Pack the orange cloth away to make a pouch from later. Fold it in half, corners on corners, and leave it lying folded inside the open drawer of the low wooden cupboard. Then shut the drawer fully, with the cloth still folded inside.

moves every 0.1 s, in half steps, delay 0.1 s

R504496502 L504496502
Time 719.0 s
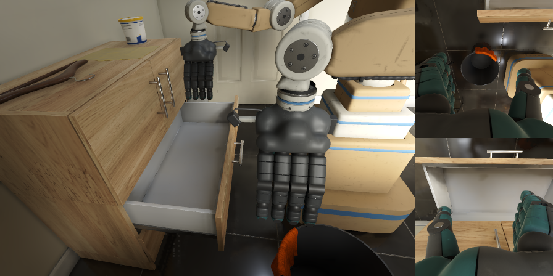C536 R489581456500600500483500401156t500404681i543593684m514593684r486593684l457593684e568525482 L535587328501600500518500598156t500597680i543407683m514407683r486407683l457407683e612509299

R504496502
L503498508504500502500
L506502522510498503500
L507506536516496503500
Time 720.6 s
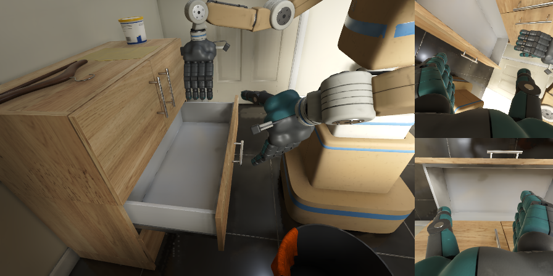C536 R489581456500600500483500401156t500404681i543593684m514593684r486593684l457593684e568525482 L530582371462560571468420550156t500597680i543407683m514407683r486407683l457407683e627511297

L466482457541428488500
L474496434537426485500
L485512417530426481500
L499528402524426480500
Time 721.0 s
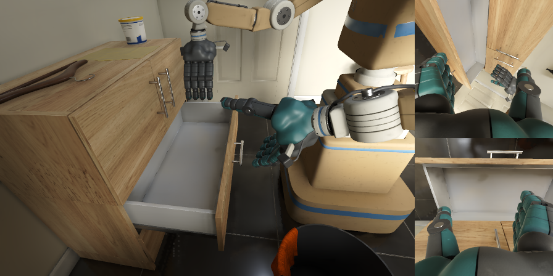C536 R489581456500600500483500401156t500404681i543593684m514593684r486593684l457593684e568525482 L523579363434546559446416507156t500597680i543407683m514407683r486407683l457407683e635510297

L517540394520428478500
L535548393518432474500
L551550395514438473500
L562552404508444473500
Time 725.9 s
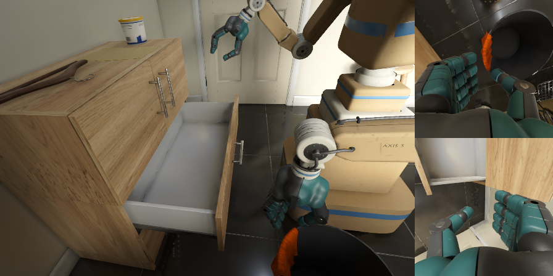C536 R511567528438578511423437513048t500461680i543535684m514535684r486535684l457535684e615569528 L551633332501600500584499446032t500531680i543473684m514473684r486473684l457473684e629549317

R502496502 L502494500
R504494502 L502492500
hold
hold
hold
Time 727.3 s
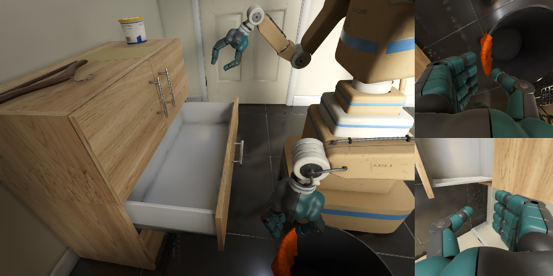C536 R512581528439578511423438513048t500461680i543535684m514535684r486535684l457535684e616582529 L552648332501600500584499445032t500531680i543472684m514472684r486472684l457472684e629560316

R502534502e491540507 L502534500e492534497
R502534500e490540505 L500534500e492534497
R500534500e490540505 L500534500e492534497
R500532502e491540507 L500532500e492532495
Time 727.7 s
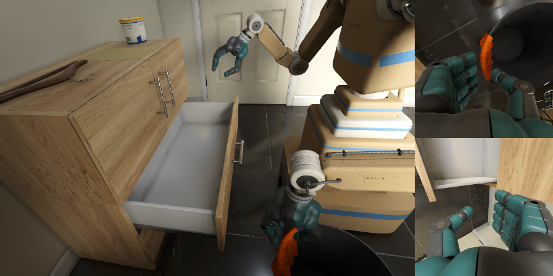C536 R512590528439578511423438513048t500461680i543535684m514535684r486535684l457535684e615592531 L552656332501600500584499445032t500531680i543472684m514472684r486472684l457472684e628567315

R502524502e485538511 L498524502e489524491
Re485526511 L498510502500500502500e491514489
R500496502500500502500
hold
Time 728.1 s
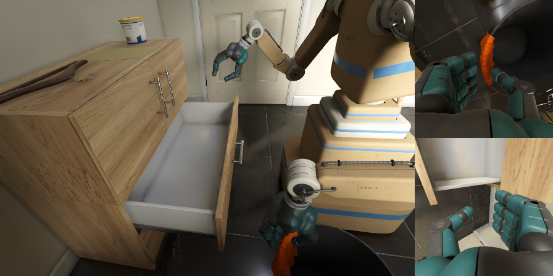C536 R512596529439578511423437513048t500461680i543535684m514535684r486535684l457535684e612599533 L551662332501600500584499445032t500531680i543472684m514472684r486472684l457472684e627571312

L502498500
R502502500
hold
L500508498
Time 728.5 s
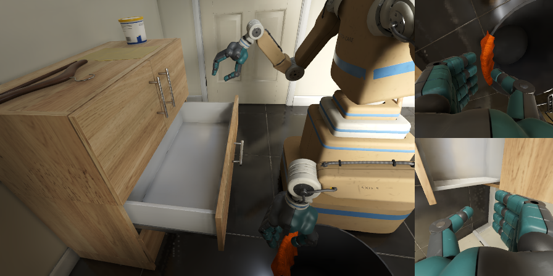C536 R511595529438577512424437513048t500461680i543535684m514535684r486535684l457535684e612599533 L551662332500600500584500445032t500531680i543472684m514472684r486472684l457472684e627571312

L500530496500498500500
L502542496
L502538498498498502500
L500530500498498502500
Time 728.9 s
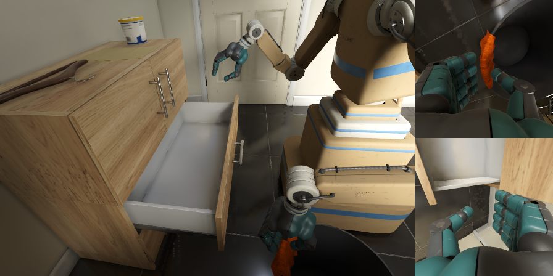C536 R511595528438578511424437513048t500461680i543535684m514535684r486535684l457535684e612599533 L551668331501600500584500446032t500531680i543472684m514472684r486472684l457472684e627576316

L502524500
L502520500
L500520502
L500514500
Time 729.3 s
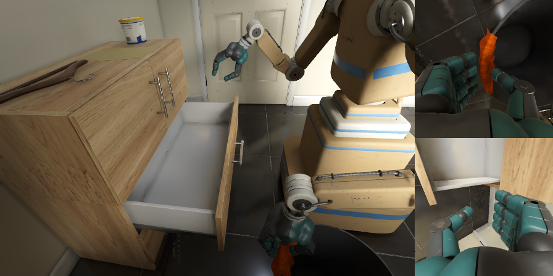C536 R511595528438578511424437513048t500461680i543535684m514535684r486535684l457535684e612599533 L551675331500600500585500447032t500531680i543472684m514472684r486472684l457472684e628580320

hold
L502498500
hold
hold
Lt500496500i500505500m500505500r500505500l500505500
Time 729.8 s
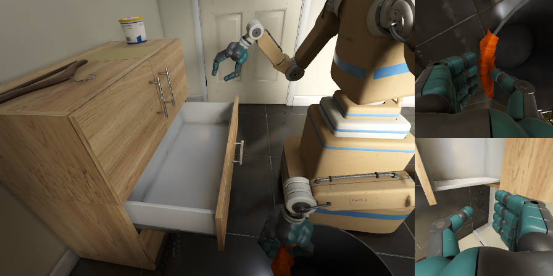C536 R511595528438577511424437513048t500461680i543535684m514535684r486535684l457535684e612599533 L551677331500600500585500447032t500531680i543472684m514472684r486472684l457472684e627582321

hold
Lt500496500i500505500m500505500r500505500l500505500
Lt500496500i500505500m500505500r500505500l500505500
Lt500496500i500505500m500505500r500505500l500505500
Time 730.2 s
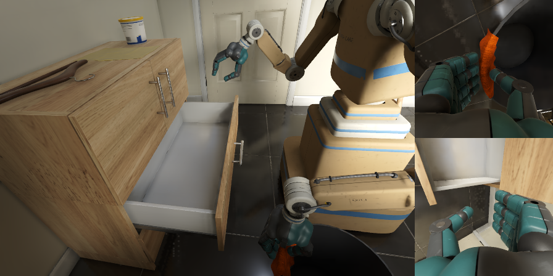C536 R511595528438578511424437513048t500461680i543535684m514535684r486535684l457535684e612599533 L551677331500600500585500447024t500527680i543477684m514477684r486477684l457477684e628582321

Lt500496500i500505500m500505500r500505500l500505500
Lt500496500i500505500m500505500r500505500l500505500
Lt500496500i500505500m500505500r500505500l500505500
Lt500496500i500505500m500505500r500505500l500505500
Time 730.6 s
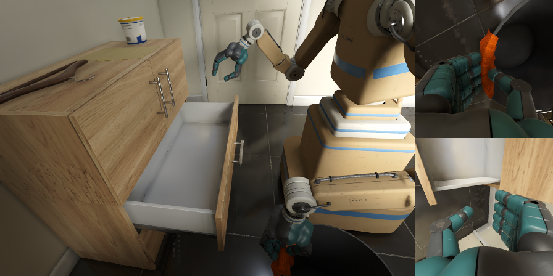C536 R511595528438578511424437513048t500461680i543535684m514535684r486535684l457535684e612599533 L551677331500600500585500447014t500523680i543484684m514484684r486484684l457484684e628582321

Lt500496500i500505500m500505500r500505500l500505500
Lt500496501i500505500m500505500r500505500l500505500
Lt500496501i500506500m500506500r500506500l500506500
Lt500495500i500506500m500503500r500506500l500506500
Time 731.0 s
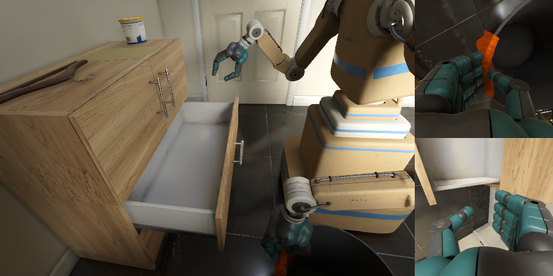C536 R511595528438578511424437513048t500461680i543535684m514535684r486535684l457535684e613599533 L551677331500600500585500447006t500520681i543488684m514488684r486488684l457488684e627582321

Lt500499499i500507499m500500499r500507499l500507499
Lt500496498i500503499m500503499r500503499l500503499
Lt500492497i500503498m500504498r500503498l500503498
Lt500489496i500504498m500504498r500504498l500504498
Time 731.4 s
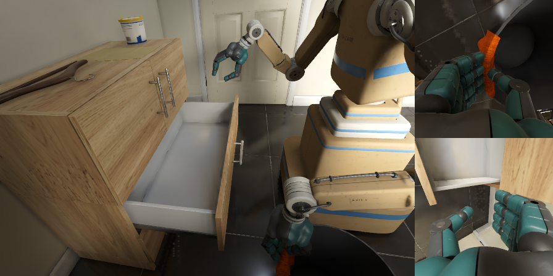C536 R511595528438578511424437513048t500461680i543535684m514535684r486535684l457535684e612599533 L551677331500600500585500447006t500522681i543491684m514491684r486491684l457491684e627582321

Lt500488496i500505498m500505498r500505498l500505498
hold
hold
hold
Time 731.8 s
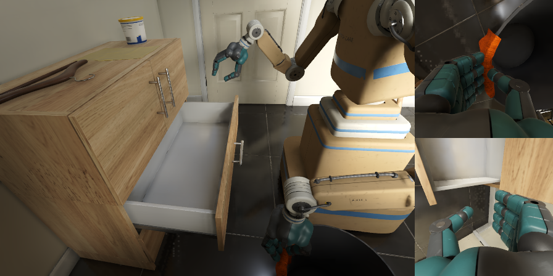C536 R511595528438578511424437513048t500461680i543535684m514535684r486535684l457535684e612599533 L551677331500600500585500447005t500522681i543491684m514491684r486491684l457491684e627582321

hold
hold
L500478500
L500456500
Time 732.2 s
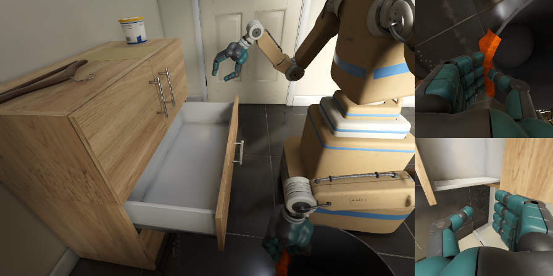C536 R511595528438578511424437513048t500461680i543535684m514535684r486535684l457535684e612599533 L551677331500600500585500447004t500521681i543491684m514491684r486491684l457491684e627582321

L500442500
L496436502
L493432507502494502500
L487428511502488502500
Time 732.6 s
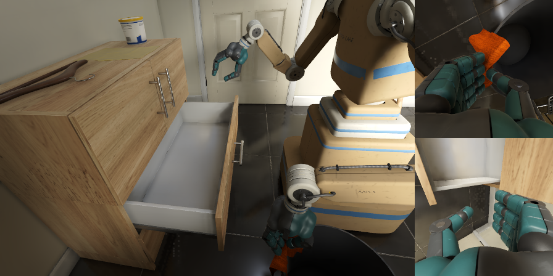C536 R511595528438577512424437513048t500461680i543535684m514535684r486535684l457535684e613599533 L550664331500600500585500447002t500519681i543492684m514492684r486492684l457492684e627574315

L477420518502484504500
L470416525503480506500
L472420525502478504500
L476432522502482504500
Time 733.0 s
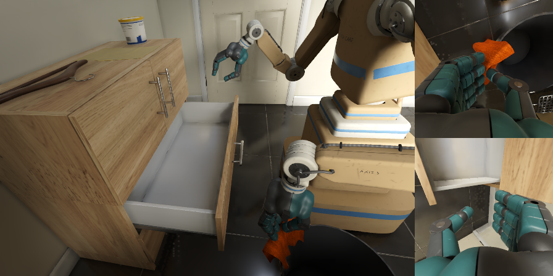C536 R511595528438577512424437513048t500461680i543535684m514535684r486535684l457535684e613599533 L545649335496600501590504458002t500519681i543492684m514492684r486492684l457492684e622561306

L485460513500490502500
hold
hold
hold
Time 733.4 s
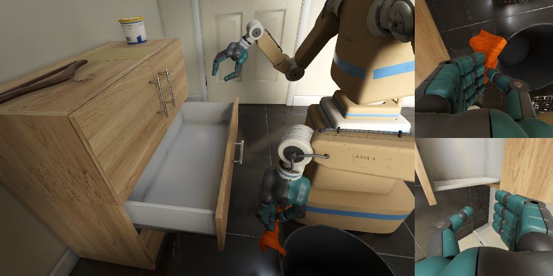C536 R511595528438578511424437513048t500461680i543535684m514535684r486535684l457535684e613599533 L542640338495600500594505466002t500519681i543492684m514492684r486492684l457492684e618555304

hold
hold
L502496500
hold
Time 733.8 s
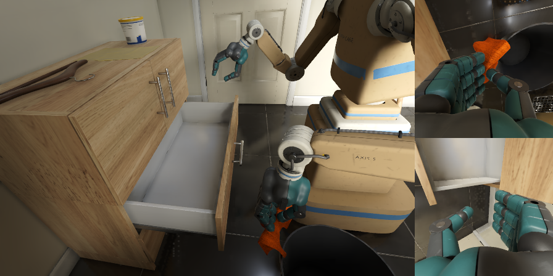C536 R511595528438578511424437513048t500461680i543535684m514535684r486535684l457535684e613599533 L542641338495600501594505466002t500519681i543492684m514492684r486492684l457492684e618555304

hold
hold
hold
hold
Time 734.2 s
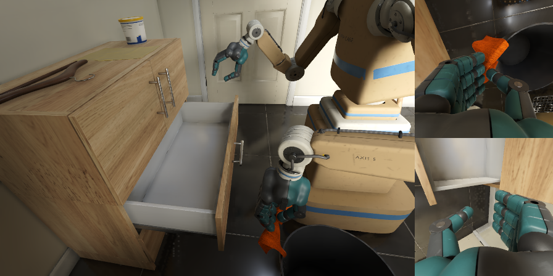C536 R511595528438578511424437513048t500461680i543535684m514535684r486535684l457535684e613599533 L542641338495600501594505466002t500519681i543492684m514492684r486492684l457492684e618555304

hold
hold
hold
hold
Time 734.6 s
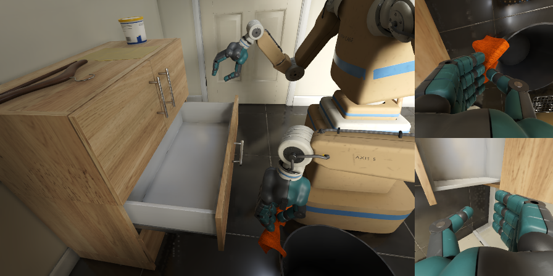C536 R511595528438578511424437513048t500461680i543535684m514535684r486535684l457535684e613599533 L542641338495600501594505466002t500519681i543492684m514492684r486492684l457492684e618555304

hold
hold
hold
L491472517503500506500
L479444534503498510500
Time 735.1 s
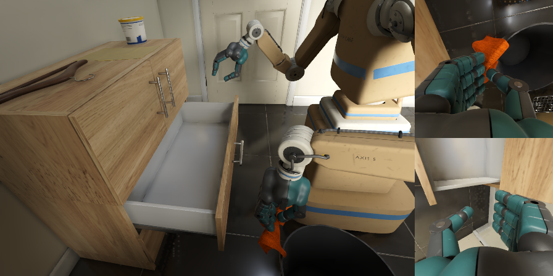C536 R511595528438578511424437513048t500461680i543535684m514535684r486535684l457535684e613599533 L542641338495600501594505466002t500519681i543492684m514492684r486492684l457492684e618555304

L472426545503496512500
L468420551503496512500
L469416555503498512500
L469416555503498514500
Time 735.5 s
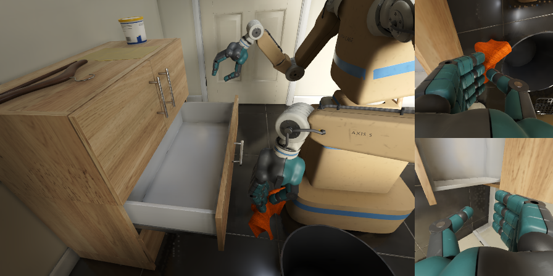C536 R511595529438577512424437513048t500461680i543535684m514535684r486535684l457535684e613599533 L535627348487599503594513468002t500519681i543492684m514492684r486492684l457492684e611544301

L467416555505496514500
L467416553505496514500
L468416553503496514500
L467418555503498514500
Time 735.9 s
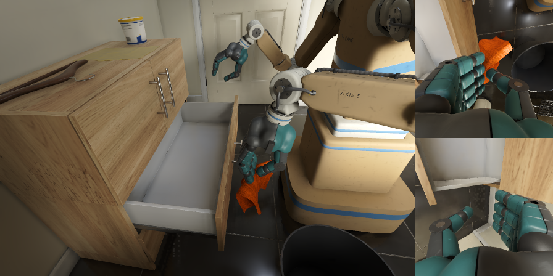C536 R511595528438577512424437513048t500461680i543535684m514535684r486535684l457535684e613599533 L528611358478597504593522471002t500519681i543492684m514492684r486492684l457492684e602535300

L463422555505498514500
L459430556505496516500
L453442556506496518500
L445454557506494518500
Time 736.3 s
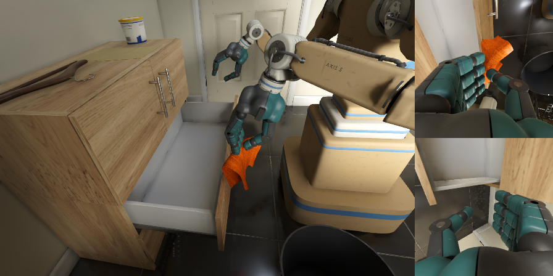C536 R511595528438578512424437513048t500461680i543535684m514535684r486535684l457535684e613599533 L519593372466594507590534474001t500519681i543492684m514492684r486492684l457492684e592542304

L435466558508492519500
L429480560510490521500
L427492561510488523500
L429502562510488523500
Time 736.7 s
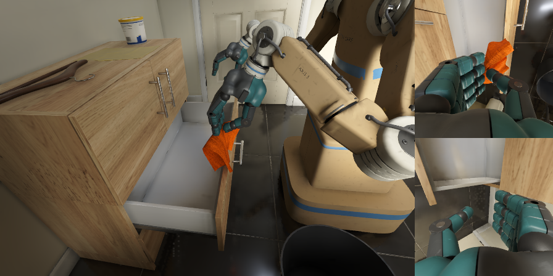C536 R511595528438578512424437513048t500461680i543535684m514535684r486535684l457535684e612599533 L504585385453588510586548482001t500519680i543492684m514492684r486492684l457492684e580567322

L439514562508490521500
L453526558505490516500
L467534555502492504500
L479544554499496492500
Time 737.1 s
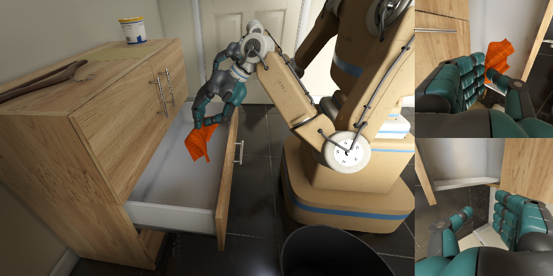C536 R511595529438578512424437513048t500461680i543535684m514535684r486535684l457535684e612600533 L490588398440579511579561492001t500519680i543492684m514492684r486492684l457492684e576588350

L491554553497496486500
L501562554495496486500
L505566556495496486500
L507568554497496484500
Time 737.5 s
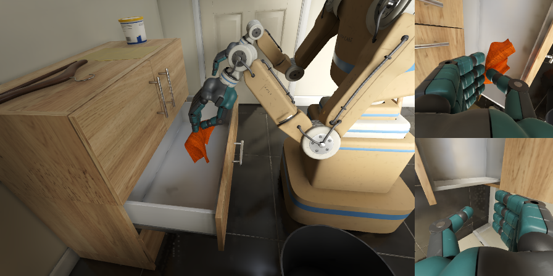C536 R511595529438578512424437513048t500461680i543535684m514535684r486535684l457535684e612600533 L487600409447584508584554494001t500519680i543492684m514491684r486492684l457492684e577597374

L507570552497498484500
L507568552497498486500
L502566548497496486500
L496562541497496486500
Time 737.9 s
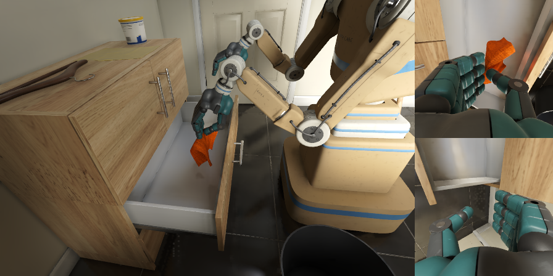C536 R511595529438578511424437513048t500461680i543535684m514535684r486535684l457535684e612600533 L488614419456590505590544495001t500519680i543492684m514491684r486492684l457492684e581600392

L489556531499498490500
L484548521499500494500
L477546514
L471544511502500498500
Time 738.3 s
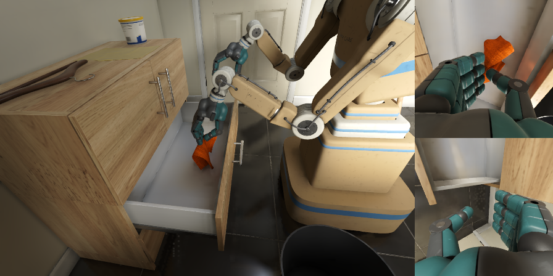C536 R511595529438578511424437513048t500461680i543535684m514535684r486535684l457535684e613600533 L486628428464593501593536496001t500519680i543492684m514491684r486492684l457492684e580598400

L468544507
L464542505
L464542501500500500500
L464540501
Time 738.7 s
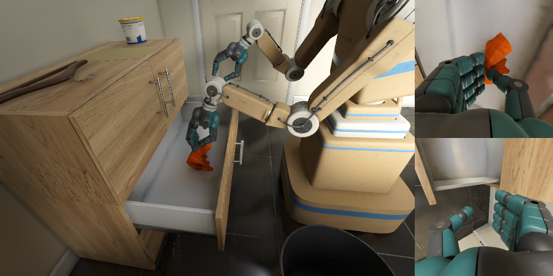C536 R511595529438578511424437513048t500461680i543535684m514535684r486535684l457535684e613600533 L478640431467594501594533496001t500519680i543492684m514491684r486492684l457492684e575596400

L464538501502498504500
L464536499503496506500
L464536499501496506500
L462534499501498506500
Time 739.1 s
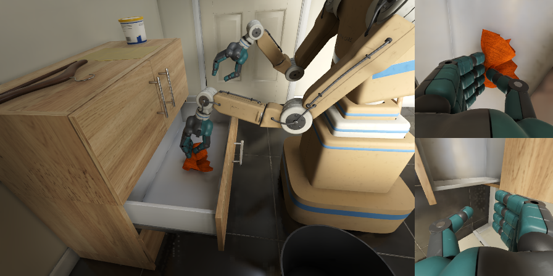C536 R511595529438578511424437513048t500461680i543535684m514535684r486535684l457535684e613600533 L471649431466594501594534497001t500519680i543492684m514491684r486492684l457492684e569592400

L466532497501498506500
L470526497501498506500
L484514497
hold
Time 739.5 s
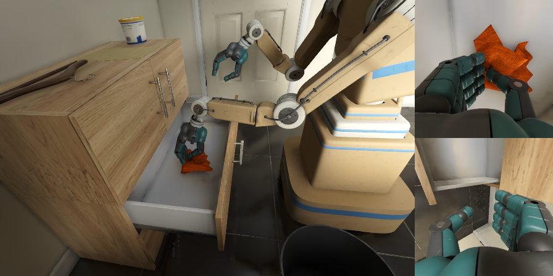C536 R511595529438578511424437513048t500461680i543535684m514535684r486535684l457535684e613600533 L462658431463593500593537499001t500519680i543492684m514491684r486492684l457492684e563587402

hold
L502494498502500502500
hold
hold
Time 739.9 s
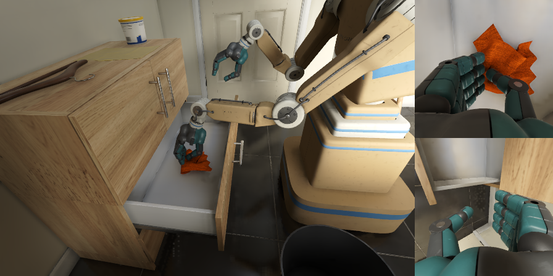C536 R512595529438578511424437513048t500461680i543535684m514535684r486535684l457535684e613600533 L461659431462593500593538499001t500519680i543492684m514491684r486492684l457492684e563587402

L499496492504490500500
L496496482510480499500
L496496476514476497500
L498496474514474497500
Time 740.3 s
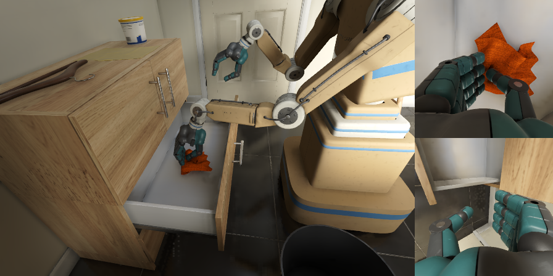C536 R511595529438578511424437513048t500461680i543535684m514535684r486535684l457535684e613600533 L461659430462593501592537508001t500519680i543492684m514491684r486492684l457492684e563587400

L498494476514472499500
L498496474514470499500
L498496474516472497500
L498496474516472497500
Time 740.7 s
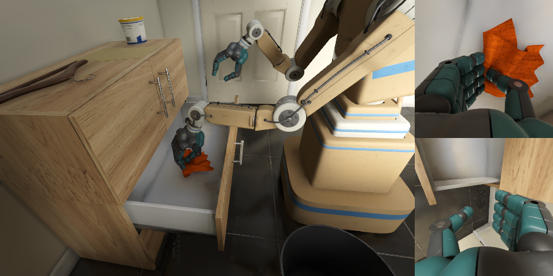C536 R511595529438578511424437513048t500461680i543535684m514535684r486535684l457535684e613600533 L460659425463593503590534528001t500519680i543492684m514491684r486492684l457492684e562587396

L498496474514472499500
L500496474514472497500
L502494472512472497500
L503494470510470495500
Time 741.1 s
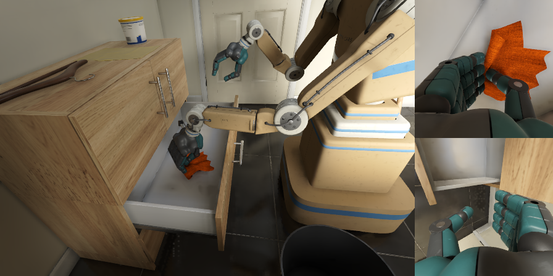C536 R511595529438578511424437513048t500461680i543535684m514535684r486535684l457535684e613600533 L459659419465593505580527554001t500519680i543492684m514491684r486492684l457492684e562587391

L507496467509470493500
L507496465509472493500
L509498463509472491500
L509498463507470491500
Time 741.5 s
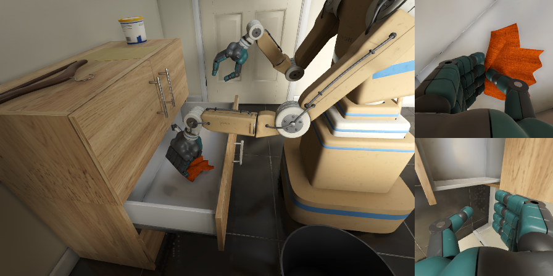C536 R511595529438578511424437513048t500461680i543535684m514535684r486535684l457535684e613600533 L460658412468594505567519572001t500518680i543492684m514491684r486492684l457492684e561587387

L507496463507470493500
L509496465507470491500
L511498463509470491500
L511496463507472493500
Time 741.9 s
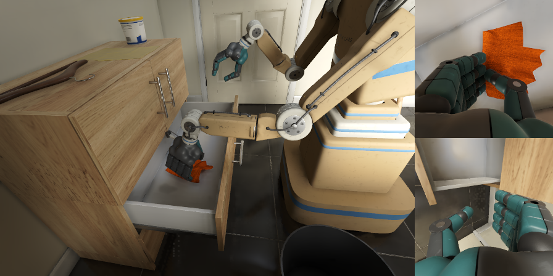C536 R511595529438578511424437513048t500461680i543535684m514535684r486535684l457535684e613600533 L461658405472596504551512585000t500514679i543494683m514494683r486494683l457494683e560586383

L508498473504482496500t500497499
hold
hold
L502474502498510500500
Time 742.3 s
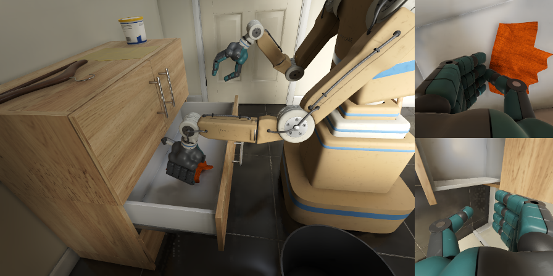C536 R511595529438578511424437513048t500461680i543535684m514535684r486535684l457535684e613600533 L463659398476597504536506593000t500513678i543495683m514495683r486495683l457495683e560586379

L504454502496522500500t500498500i500499500m500499500r500499500l500499500
L505446506492528501500t500502500i500495500m500495500r500495500l500495500
L505452512490532501500t500505502i500491501m500491501r500491501l500491501
L504466520490534503500t500506502i500492501m500492501r500492501l500492501
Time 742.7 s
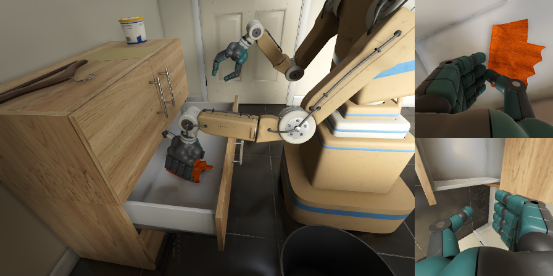C536 R511595529438577511424437513048t500461680i543535684m514535684r486535684l457535684e613599533 L463652399476597504548509587000t500513679i543493683m514493683r486493683l457493683e560586378

L506482524492534503500
L506490526492534503500
L506490526490534505500
L506490526490534505500t500501500
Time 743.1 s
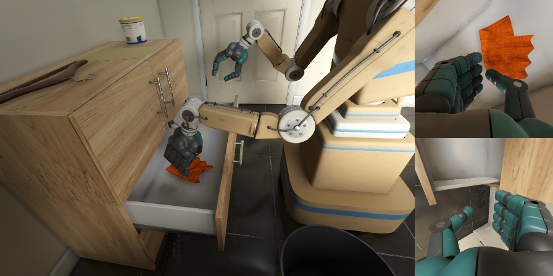C536 R511595529438578511424437513048t500461680i543535684m514535684r486535684l457535684e613600533 L464647404475597504569515570006t500518680i543485684m514485684r486485684l457485684e561587380

L508490525490534505500
L508490525490532505500
L506492526490532505500
L506492524490534503500
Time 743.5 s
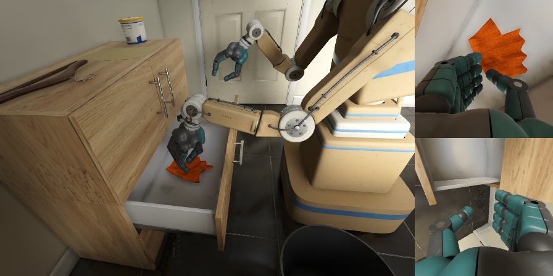C536 R511595529438578511424437513048t500461680i543535684m514535684r486535684l457535684e613600533 L465646409472596504584523549007t500518680i543485684m514485684r486485684l457485684e563588384

L508490525490534503500
L506488526490534505500
L506490526490534505500
L506492526490532505500
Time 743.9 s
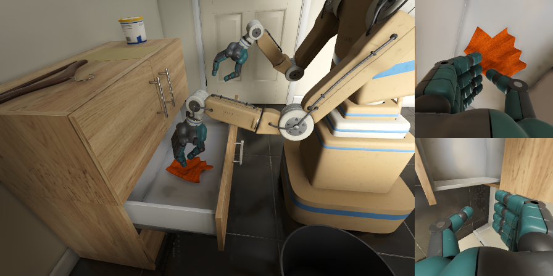C536 R511595529438578511424437513048t500461680i543535684m514535684r486535684l457535684e613600533 L466644414471596504593527526007t500518680i543485684m514485684r486485684l457485684e564590387

L506490524490532505500
L506490524492532503500
L506492522492528503500
L505492516494522503500
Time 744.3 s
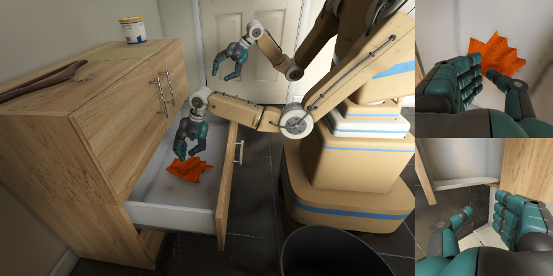C536 R511595529438578511424437513048t500461680i543535684m514535684r486535684l457535684e613600533 L467643421469595505595532497007t500518680i543485684m514485684r486485684l457485684e565591390

L505494512496516502500
hold
L502496502500502500500
hold
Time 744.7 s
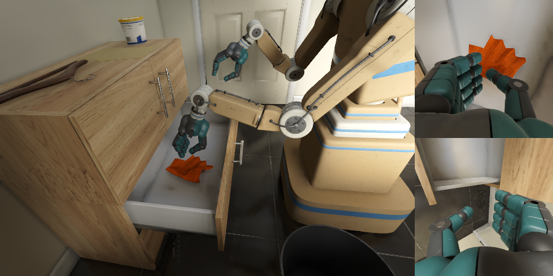C536 R511595529438578511424437513048t500461680i543535684m514535684r486535684l457535684e613600533 L468642424468595506593533484007t500518680i543485684m514485684r486485684l457485684e566591392

hold
L508510519
L513526539
L517536553
